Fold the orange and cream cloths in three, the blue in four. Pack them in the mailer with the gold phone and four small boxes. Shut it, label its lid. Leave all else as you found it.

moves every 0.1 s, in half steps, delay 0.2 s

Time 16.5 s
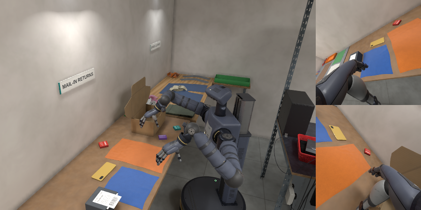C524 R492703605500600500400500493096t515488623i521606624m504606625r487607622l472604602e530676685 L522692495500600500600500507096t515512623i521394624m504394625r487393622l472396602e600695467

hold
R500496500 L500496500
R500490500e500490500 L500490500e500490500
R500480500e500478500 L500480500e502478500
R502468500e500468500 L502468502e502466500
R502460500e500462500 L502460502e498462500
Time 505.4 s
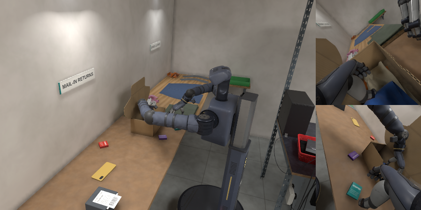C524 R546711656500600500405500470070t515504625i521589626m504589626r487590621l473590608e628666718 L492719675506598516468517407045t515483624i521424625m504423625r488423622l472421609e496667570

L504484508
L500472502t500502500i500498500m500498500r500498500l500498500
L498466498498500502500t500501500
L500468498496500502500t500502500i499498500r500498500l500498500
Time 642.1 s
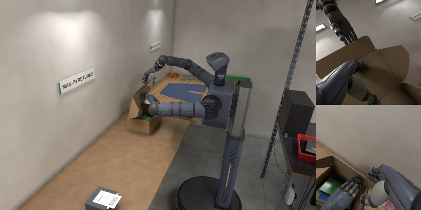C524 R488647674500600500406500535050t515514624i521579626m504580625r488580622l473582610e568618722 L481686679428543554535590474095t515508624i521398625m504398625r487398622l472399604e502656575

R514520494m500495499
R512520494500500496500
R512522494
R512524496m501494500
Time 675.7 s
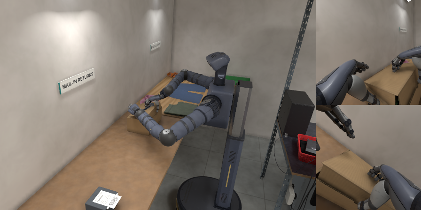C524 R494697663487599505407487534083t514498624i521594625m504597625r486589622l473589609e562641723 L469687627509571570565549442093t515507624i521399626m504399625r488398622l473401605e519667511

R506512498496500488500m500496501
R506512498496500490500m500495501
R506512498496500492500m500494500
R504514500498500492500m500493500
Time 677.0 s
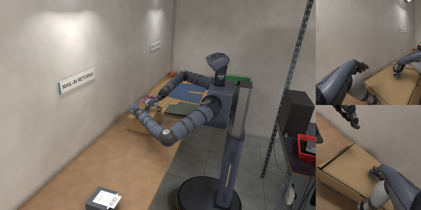C524 R496702662501600499406501534082t514497624i521594625m503593625r486590622l473591609e562643722 L469687628509571570565549442093t515507624i521399626m504399625r488398622l473401605e519667511

R502488500t501505501i500498501r501502500l499503499 L484490424498484514500t500499500m500502500l500501501e539470445
R502482498m500499501l499503499 L482486402496480518500t500499500r500503500e551462435
R500480498t501505500i500498500m500499500r501502500 L482486400496480518500t500495501i499502501m500502500r500505500l500501501e553468441
R500482500t500504500i500497500 L480488404498482516500t500497500i500504500m500505500e553472447
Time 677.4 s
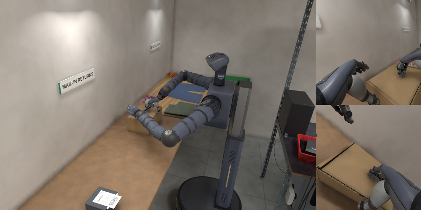C524 R496702662502600499406502534079t514498624i521593625m504591625r487589622l473590609e562642723 L467686620502571570566552445089t515504625i521401626m504400625r488400622l472403606e523665505

R498482502t500501500i500499500r500498500l500499501 L478488406498482516500r500504500l500503501
R500482502t500503500i500498500m500498500 L478488406496480518500t500500499i500501499m500505500r500504500l500502501
R502484500i500498500m500498500r500497500l500497501 L480490408496480516500t500499499i500502499m500505500r500504500l500502501
R502486502t500505500m500499500 L489494430498486512500t500498500i500503500m500505500r500503500
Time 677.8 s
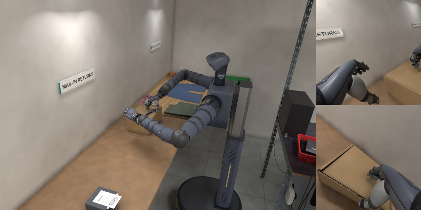C524 R496698662502600499406502534072t515503624i521590625m504590625r488591622l472593608e562640723 L462683598482572567566560454082t515501625i521405626m504404625r488405622l473406607e535658493

R500492506500500502500t500501500m500499500 L497500456498492506500t500496500i500505500m500503500
R500496508i500499500 L501504472498496504500t500499500i500501500m500501500
R502496506500498502500 L501504474498496504500t500495500i500502500m500501500
R502494506502498504500 L503504472500496504500t500501500i500499500m500501500
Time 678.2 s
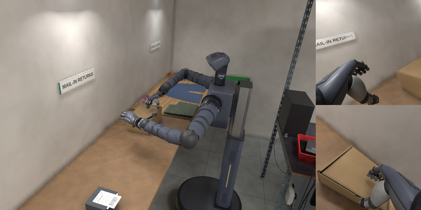C524 R496695663501600499406501534067t515507624i521588625m504588625r488588622l473587610e563639724 L459682582468571563565565460075t515499625i521409626m504410625r488409622l473408608e545654486

R502494506 L505502470500496504500t500497500i500503500m500502500
R502496506500500502500t500503500i500499500m500499500r500498500l499501499 L505504470498494502500r500502500l500502501
R502496506500498502500t500508500i500496500m500498500 L503504472498494502500i500501500
R500496508t500503500i500499500m500499500 L501502474500496504500t500493500i500503500m500502500
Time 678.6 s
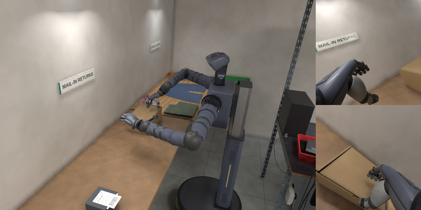C524 R497694664499600500406499533067t515506624i521587625m504588625r488588622l473587610e564638725 L459682576464570561565566462072t515497625i521410625m504411625r488409622l473408608e550655484

R500496506502498502500t500499500i500499500m500498500l500500499 L503506472500496504500t500500499i500501500m500501500
R502496504502500504500m500499500l500500499 L501504472500494504500t500496500i500504500m500502500
R502496506l500500499 L503502472498494502500t500502500i500499500m500499500
R502494508500498502500t500501500i500498500m500498500r500498500l499506498 L503502472498494502500t500499500i500501500m500501500r500502500l500501500
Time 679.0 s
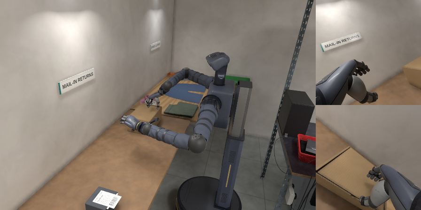C524 R497693665498600501405498532061t515510624i521586625m504587625r488587622l473584611e565638726 L459683571460570559564567464065t515492625i521413625m504412625r488411622l473410609e554658482

R502490512500498504500t500505500m500499500l498505498 L505506454498490506500t500501500
R504488516502496508500t500502500m500498500l498506498 L506508426496486510500t500498500i500502500m500503500l500502500
R506486518502496508500t500503500i500498500r500498500l499502498 L510510410496484510500t500497500m500501500r500503500l500502500
R506484520502496508500m500498500l499502499 L510510408496482510500t500499500m500502500r500501500l500502500e570550501
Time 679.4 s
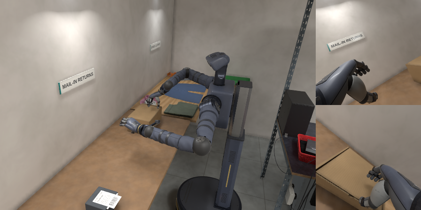C524 R497691668495600501405495531059t515510624i521584625m504585625r488585622l474583611e568638728 L460684561453569555564569467065t515493624i521413625m504413625r488412622l473411609e564664481

R504484520502496508500t500503500m500499500r500496500l499499499 L508510410496482510500t500498500i500501500r500504500l500502500e566550507
R502486522502496508500t500507500i500497500m500498500r500495500l499497499 L506510412496482510500t500494500i500504500m500503500r499504500l500503500e560556515
R504486522502496508500t500503500i500496500m500495500r500496500 L508510412496482512500t500497500m500504500e554558521
R504486520504498508500t500503500i500497500m500498500r500496500l500496500 L508512410496482512500t500496500i500502500m500502500r500504500l500504500
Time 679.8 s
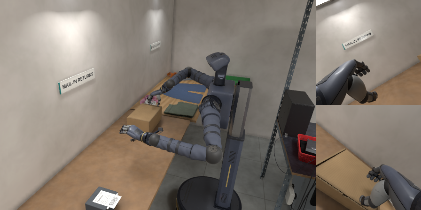C524 R498688672488599503405488528055t515513624i521582625m504583625r488582622l473584610e573637732 L462686540442567546562573473061t515491624i521415625m504415625r488415622l473414609e579676482

R504484520504498508500m500498500r500498500l500498500 L508510410496482510500t500499500i500501500m500502500r500502500l500502500
R504486520502496508500i500499500r500497500l500497500 L508510412496484510500t500498500i500501500r500504500l500503500
R502490514t500506500i500497500m500498500 L514518414496484510500t500494500i500504500m500502500
R502496506t500502500i500496500m500495500r500498500l500498500 L522524416498482510500t500497500i500505500m500505500r500503500l500503500e533552539
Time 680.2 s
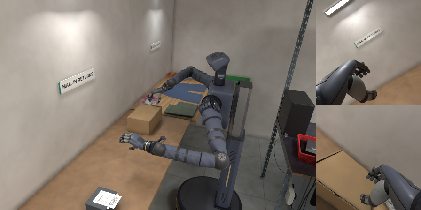C524 R498685676482598505405482525048t515516624i521579625m504580625r488578622l472579609e578637735 L463688520431562536559578479054t515486624i521418625m504418625r487419622l473418609e588688488

Rt500504500i500498500m500498500 L526528415498482510500t500499500i500501500m500501500
Rt499500500i500498500m500498500r500498500l500498500 L526530415500482510500t500495499i500503499m500503499r500503500l500503500
Rt500501500l500499500 L526530415500482510500t500500499i500501500m500501500
Rt500506499i500496500m500498500r500498500l500498500 L526528415498482508500t500496500i500503500m500502500r500503500l500503500
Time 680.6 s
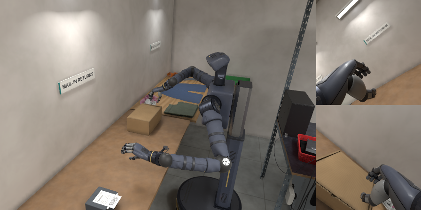C524 R499684678481598505405480524041t515520624i521576625m504577625r488576622l473577609e579637736 L467693501422557525555582486047t515483624i521422625m504421625r487422622l473421609e594700498

Rt500500499i500499500m500499500l500499500 L526528417498482508500t500500501i500503500m500504500e503530534
Rt500504500i500497500m500498500r500498500l500498500 L528528417500482510500t500497500i500502500m500501500r500503500l500503500e497528530
Rt500498501m500498500 L528528415500482510500t500499500m500501500e491526528
Rt500501500m500499500r500498500l500498500 L526530415500482510500t500498500i500501500r500503500l500503500e482522524
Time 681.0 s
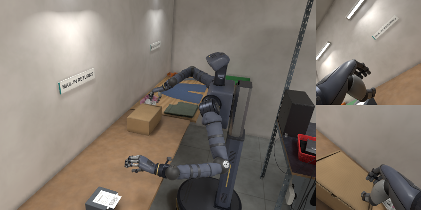C524 R499684678481598505405480524037t515523624i521573625m504575625r488574622l473576609e579637736 L473699483415551514551586493041t515480624i521425625m504424625r487425622l473424609e595708506

Ri500498500m500498500 L516534414498482510500t500494499i500503500m500502500
Rt500503500m500499500r500498500l500497500 L508540408498484512500t500497500i500505500m500505500r500503500l500503500
Rt500506499i500497499m500498499r500498500l500498500 L504544406500486514500
Rt500499500i500499500m500499500 L502544410500486514500t500502500i500499500m499500500l500501500
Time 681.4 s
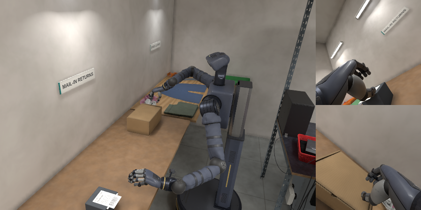C524 R499684678481598505405480524034t515523624i521571625m504574625r488572622l473574609e579637736 L477705466411545504545589498038t515478624i521426625m504425625r487428622l473427609e591712510

Rt500503500i500497500m500498500 L503530440500490508500t500496500i500502500m499500500
Rt500498501i500500501m500499501 L502510476t500501500i500501500
Rt500501500i500499500 Lt500496500i500504500m500503500
Rt500498500i500501500m500498500 Lt500501500i500501500m501502500
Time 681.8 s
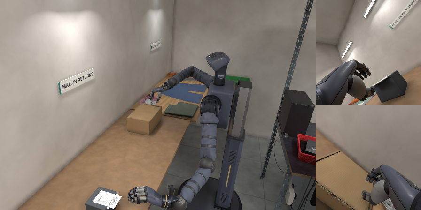C524 R499684677481598505405480524030t515525624i521569625m504572625r488570622l473572609e579637736 L478713448407537496537593502033t515476624i521429625m504428625r487430622l473428609e577712510

Lt500498500i500501500m501500500
Lt500502500i500499500m500501500
R500500500 Lm500501500
R500500502 L502500500
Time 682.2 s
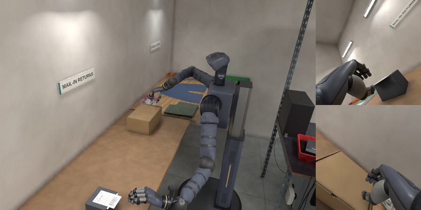C524 R499684678481598505405480524030t515525624i521569625m504570625r488570622l473572609e579637736 L478713447407537496537593502029t515474624i521432625m504429625r487430622l473428609e577711510

hold
R500500502
hold
hold
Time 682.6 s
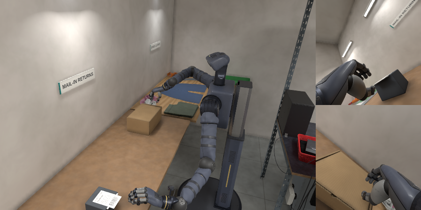C524 R499684678481598505405480524030t515524624i521569625m504570625r488570622l473572609e579637736 L478713447407537496537593502030t515476624i521431625m504431625r487430622l473428609e577711510

L478506500500500502500t500499500i500501500
L456512503500500504500t500494499i500503499m500501499r500501500l500501500
L446516503498500504500t500499500i500501500m500501500
L450516503498500504500t500495500i500502500m500502500e452486493
L460510501t500501500i500499500m500499500l500501500
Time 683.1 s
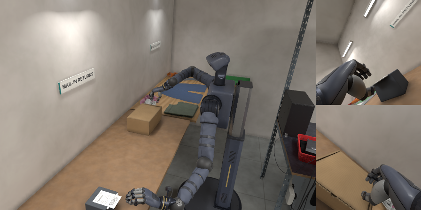C524 R499684678481598505405480524030t515524624i521569625m504570625r488570622l473572609e579637736 L474715448407536496536593502029t515475624i521432625m504431625r487431622l473428609e572711510

L470502499t500495499i500502500m500501500r500501500l500501500
L474498499t500502500i500500501l500501500
L474502501t500501501i500501501m500502501r500502500l500502500
L472502499t500499500i500501500m500501500r500501500
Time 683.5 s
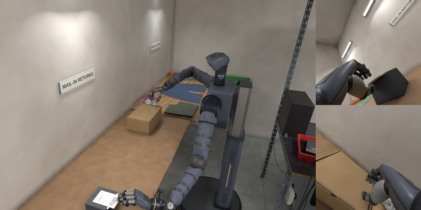C524 R499684678481598505405480524030t515524624i521569625m504570625r488570622l473572609e579637736 L464717448406534496534594501024t515471623i521433625m504432625r487432622l473430609e562707508

L474502499t500502500m500499500l500501500
Lt500501500m500501500
L496500500
Li500499500
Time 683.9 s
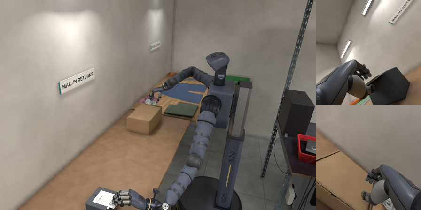C524 R499684678481598505405480524030t515524624i521569625m504570625r488570622l473572609e579637736 L459717447406534496534594501023t515471624i521434625m504433625r487433622l472431609e557704507

hold
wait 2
L502498500
hold
hold
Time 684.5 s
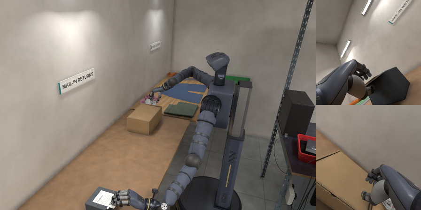C524 R499684678481598505405480524030t515524624i521569625m504570625r488570622l473572609e579637736 L458717447406534495534594501025t515473624i521433625m504434625r487433622l472431609e557704507

hold
Lt500496500i500505500m500505500r500506500l500505500
hold
Lt500496500i500505500m500505500r500506500l500505500
Lt500496500i500505500m500506500r500506500l500505500
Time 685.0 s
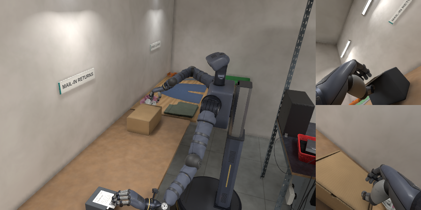C524 R499684678481598505405480524030t515524624i521569625m504570625r488570622l473572609e579637736 L458717447406534495534594501019t515471624i521437625m504437626r487437622l472435609e557704507

Li500505500m500505500r500506500l500505500
Lt500496500i500505500m500506500r500506500l500505500
Lt500496500i500505500m500506500r500506500l500505500
Lt500496500i500505500m500506500r500505500l500505500
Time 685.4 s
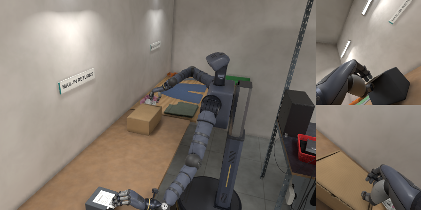C524 R499684678481598505405480524030t515524624i521569625m504570625r488570622l473572609e579637736 L458717447406534495534594501010t515467624i521442626m504443626r487443622l472440609e557704507

Lt500496500i500506500l500505500
Lt500496500m500500499
Lt500496500m500500499
Lt500499500i500503499m500502499r500503499l500503500
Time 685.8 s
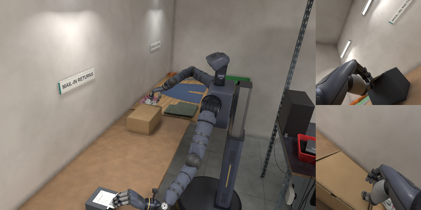C524 R499684678481598505405480524030t515524624i521569625m504570625r488570622l473572609e579637736 L458717447406534495534594501000t515463624i521447626m504447626r487449622l472446609e557704507

Lt500495498i500505498m500504499r500504499l500504500
Lt501491496i499508497m500505498r500502499
Lt501488496i499508497r501502499
Lr501502499
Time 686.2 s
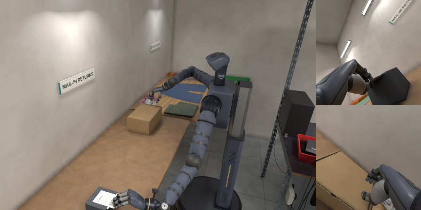C524 R499684678481598505405480524030t515524624i521569625m504570625r488570622l473572609e579637736 L458717447406534495534594501000t515462624i521448626m504448625r487450622l472450609e557704507

hold
Lr500502499
Lt501490496
hold
hold
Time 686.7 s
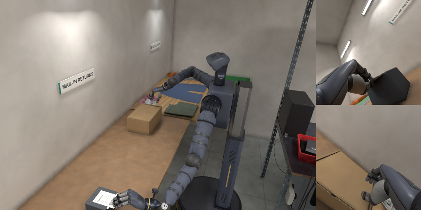C524 R499684678481598505405480524030t515524624i521569625m504570625r488570622l473572609e579637736 L458717447406534495534594501000t515461624i521449626m504448625r487450622l472451609e557704507

hold
hold
L502498500
L502494500
L502492500
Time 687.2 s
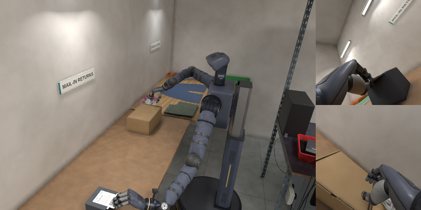C524 R499684678481598505405480524030t515524624i521569625m504570625r488570622l473572609e579637736 L458717447406534495534594501000t515461624i521449626m504448625r487450622l472451609e557704507

L504488500
L504488500
L502490500502500498500
L502492498
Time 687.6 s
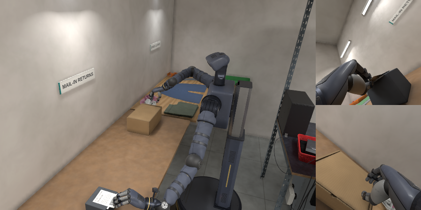C524 R499684678481598505405480524030t515524624i521569625m504570625r488570622l473572609e579637736 L459715448406534495534594501000t515461624i521449626m504449625r487450622l472451609e558705507

L502490498
L502490500
L502488500
L502488500
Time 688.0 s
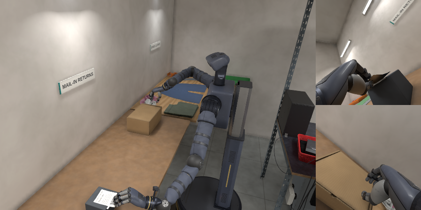C524 R499684678481598505405480524030t515524624i521569625m504570625r488570622l473572609e579637736 L459713447406535496535594502000t515461623i521449626m504449625r487451621l472451609e560706507

L504488500
L504490500
L502490500
L502488500
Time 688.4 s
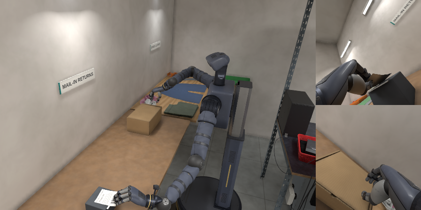C524 R499684678481598505405480524030t515524624i521569625m504570625r488570622l473572609e579637736 L460711447406535496535594502000t515460623i521449626m504449625r487452621l472451609e561706507

L504488500
L504488500
L502488500
L502488500
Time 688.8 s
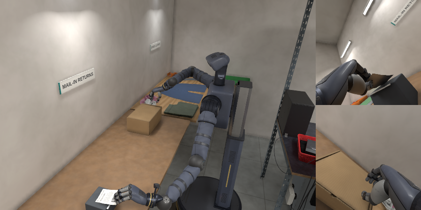C524 R499684678481598505405480524030t515524624i521569625m504570625r488570622l473572609e579637736 L460709447406535496535594502000t515460623i521449626m504449625r487452621l472451609e562706507

L502488502
L502492502
hold
hold
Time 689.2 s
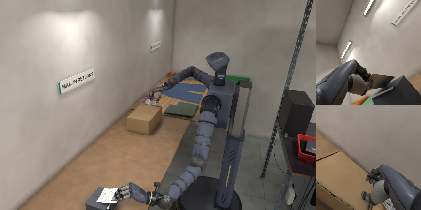C524 R499684678481598505405480524030t515524624i521569625m504570625r488570622l473572609e579637736 L460706447406535496535594502000t515460623i521449626m504449625r487452621l472451609e563707507

L500494500
L502472508500502500500e520498492
L504450518500506498500
L506438524500510496500
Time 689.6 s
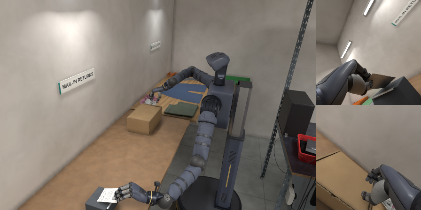C524 R499684678481598505405480524030t515524624i521569625m504570625r488570622l473572609e579637736 L461705447406535496535594502000t515460623i521449626m504449625r487452621l472451609e565707506

L505440526498510496500
L501458544498512498500
L497474562500516500500
L495482572500518500500e522504502
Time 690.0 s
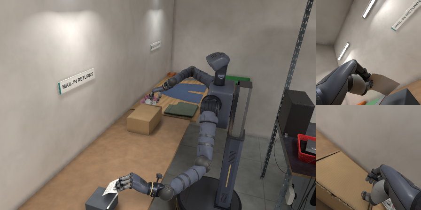C524 R499684678481598505405480524030t515524624i521569625m504570625r488570622l473572609e579637736 L462694452407537501537593499000t515460623i521449626m504449625r487452621l472451609e570705503

L495482572500518498500
L495482572500518498500
L495482572500518500500
L493484572500520500500
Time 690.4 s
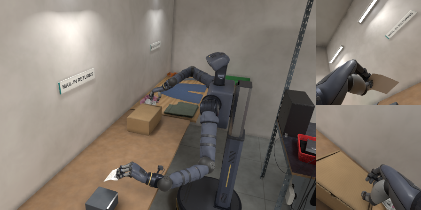C524 R499684678481598505405480524030t515524624i521569625m504570625r488570622l473572609e579637736 L461689469409538514538592494000t515460623i521449626m504449625r487452621l472451609e576706503

L493484572500520498500
L495482572500518498500e510494492
L495482570500518498500
L495482572500518498500
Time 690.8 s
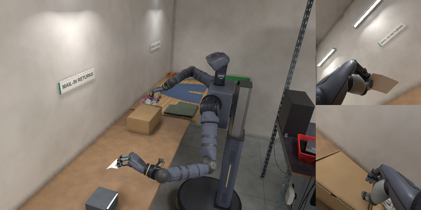C524 R499684678481598505405480524030t515524624i521569625m504570625r488570622l473572609e579637736 L459685485412539526538592489000t515460623i521449626m504449625r487452621l472451609e578706503

L496482574500518500500
L496488578498518502500t500491497m500504498e494500500
L494494582498520504500e492504504
L496496586498520504500
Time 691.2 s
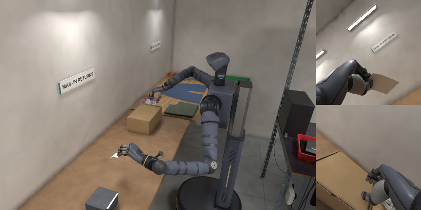C524 R499684678481598505405480524030t515524624i521569625m504570625r488570622l473572609e579637736 L459681502416540537536592483000t515460623i521449626m504449625r487452621l472451609e577706503

L496496586498520504500
L496498586498520506500
L496498588498520506500e478508514
L496498588498520504500e476504510
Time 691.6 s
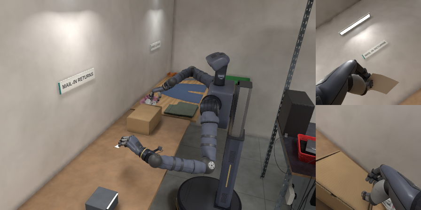C524 R499684678481598505405480524030t515524624i521569625m504570625r488570622l473572609e579637736 L458681521421538549531592477000t515460623i521449626m503450625r487452621l472451609e574708505

L494496586498520504500e472504511
L494498586498522504500e470506515
L496496586498522506500e468504515
L496496586498520506500
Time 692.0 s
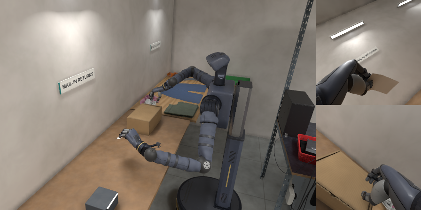C524 R499684678481598505405480524030t515524624i521569625m504570625r488570622l473572609e579637736 L457680538427537558524593472000t515460623i521449626m503450625r487452621l472451609e570709507

L496496588498520504500
L496496588498520504500
L494498586498520504500
L494498586498520504500e458500523
